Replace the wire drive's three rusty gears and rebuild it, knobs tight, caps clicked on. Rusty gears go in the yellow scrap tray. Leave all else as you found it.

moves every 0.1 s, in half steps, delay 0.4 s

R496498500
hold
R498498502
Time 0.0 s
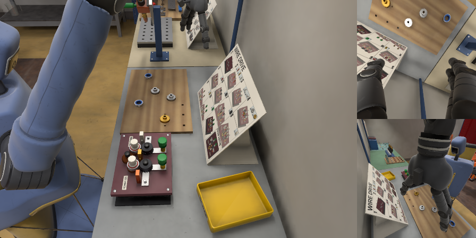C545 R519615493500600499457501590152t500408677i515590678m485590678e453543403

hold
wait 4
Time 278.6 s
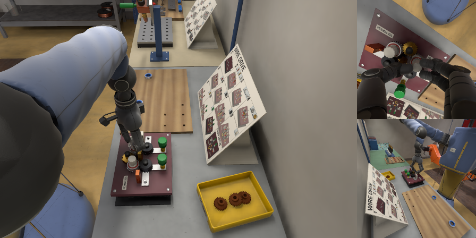C545 R462655379500600500460500591013t500481658i515515660m485517661e459533278

R498500504500592500500t500507497i500495497m500493497
R498500504500592500500t500502499i500498499m500498499e501512494
R498500504500590500500t500499500i500501500m500501500
R498500502500560500500t500498500i500503500m500503500
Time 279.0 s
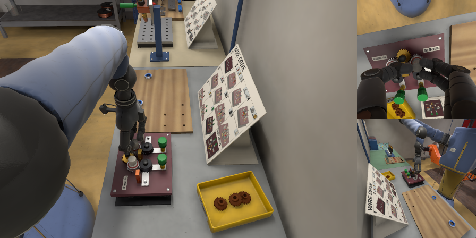C545 R462655379500600500529500596013t500481658i515515660m485517661e460535277

R496500502500522500500t500496500i500504500m500504500
Rt500495500i500505500m500505500
Ri500505500
Rt500499500
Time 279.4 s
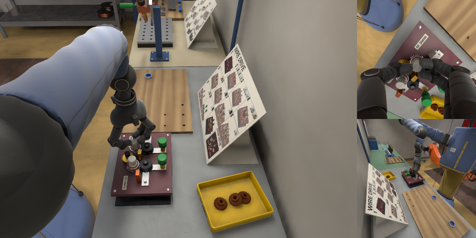C545 R462655379500600500584500554013t500480658i515515660m485517661e461537277

hold
R498496500500486500500
R498498500500450500500e496492496
R498498502500420500500
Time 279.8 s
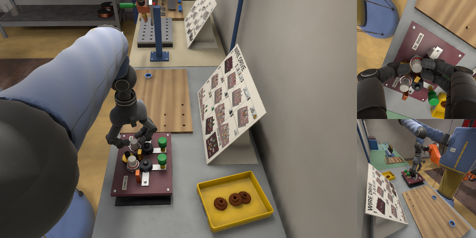C545 R462655379500600500589500546023t500476658i515520660m485522661e461538277

R498496502500408500500
R500498500500406500500e498496496
R500498500500408500500
R498496500500408500500e498494496
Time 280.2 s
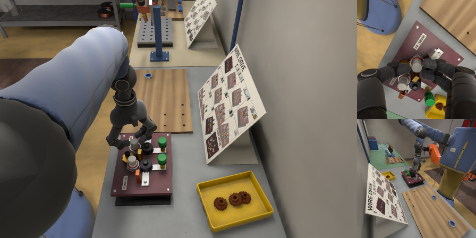C545 R462655379500600500580500560024t500476658i515522660m485523661e460537277

R498498500502408500500
R498498502502408500500e496494496
R498498502500408498500
R498496502500408498500
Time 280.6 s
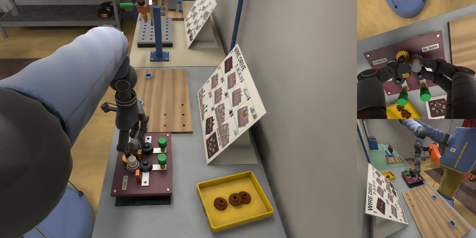C545 R462655379500600500521500598024t500476658i515522660m485523661e460535277

R498498502500408500500e498496498
R500498502500408500500
R498496502500408500500e498494500
R498496502500408500500
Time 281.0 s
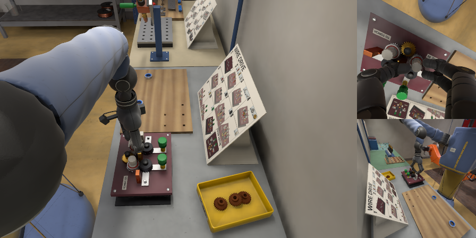C545 R462655379500600500452500588024t500476658i515522660m485523661e459533278

R498496502500408500500e498494498
R498498502500408500500
R498498502502408500500e496494498
R498498502502408500500
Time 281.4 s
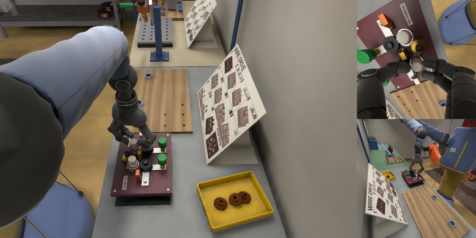C545 R462655379500600500407500536024t500476658i515522660m485523661e459531278

R496496502500406498500e496490498
R496496502500406498500
R496496502500408500500
R498498500500408500500e498494498
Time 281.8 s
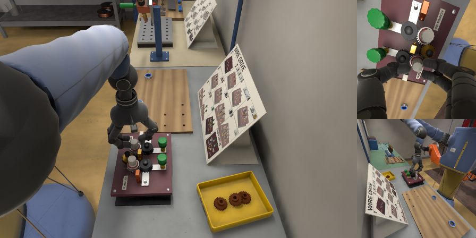C545 R462655380500600500406500466024t500476658i515522660m485523661e459529279

R498498500500408500500
R496498502500408500500e496492500
R496498502500408500500
R496496502500408500500t500505500i500497500m500496499e498494498
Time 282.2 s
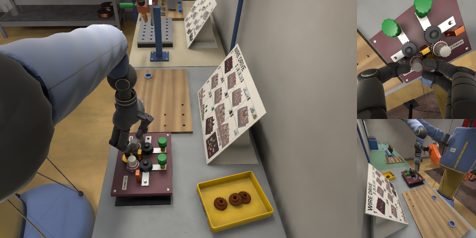C545 R462655380500600500452500412024t500476658i515522660m485523661e458527280

R496496500502408500500t500506500i500495500m500494499
R496498500502410500500t500505500i500495500e496494496
R498498500500436500500t500503500i500495500m500495500
R498498502500474500500t500500499i500499499m500499499
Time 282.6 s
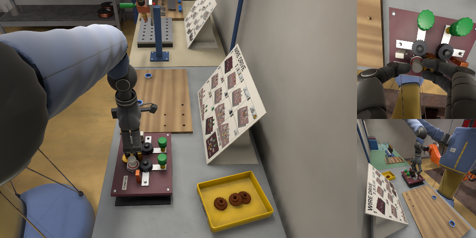C545 R462655380500600500521500402024t500476658i515522660m485523661e457525281

R498498502500496500500t500501498i500499498m500498498
Rt500503498i500498499m500496498
Rt500504499
R498498502500528500500i500497500m500495499
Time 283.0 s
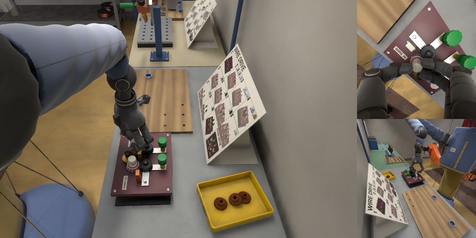C545 R462655380500600500574500433014t500481659i515517660m485518660e457522282

R498498502500568500500t500505498i500497499m500495498
R498498502500590500500t500505498i500496498m500494497e501512494
R498498502498594500500t500506498i500495498m500493497
R498498502498594500500t500506497
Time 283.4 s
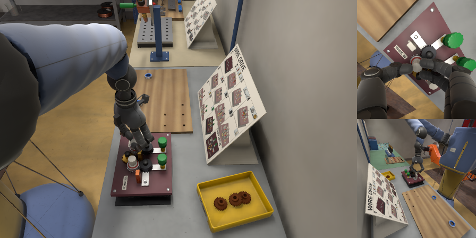C545 R462655380500600500573500432013t500481658i515516659m485518660e457522282

R498498502500596500500t500507497m500492496e503516492
R498500500500596498500i500494497
R498498502500594500500e501510494
R498498502500594500500t500508496i500493496m500491495
